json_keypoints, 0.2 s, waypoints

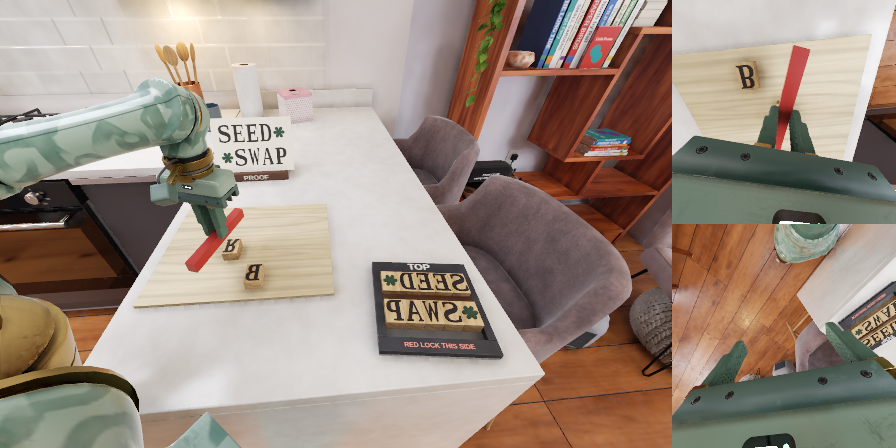R 341 -231 254, 0 0 -100, 0 100 0, 110. L 344 445 109, 0 0 -100, -34 94 0, 17. Base. Head 34 39. Camera 153 48 433, 64 43 -63, 56 -83 0
{"right": {"points": [341.1, -230.6, 374.3, 341.0, -295.7, 254.3, 341.0, -165.7, 254.2]}, "left": {"points": [343.8, 445.1, 228.6, 337.7, 462.8, 108.7, 350.2, 428.2, 108.6]}, "base": [0.0, 0.0, 0.000], "head": [0.589, 0.686]}

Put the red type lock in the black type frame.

{"right": {"points": [341.3, -230.7, 374.0, 341.3, -295.7, 254.0, 341.2, -165.7, 254.0]}, "left": {"points": [361.4, 384.7, 238.6, 359.3, 394.4, 118.6, 362.1, 374.6, 118.6]}, "base": [-0.1, 0.2, 0.001], "head": [0.581, 0.686]}
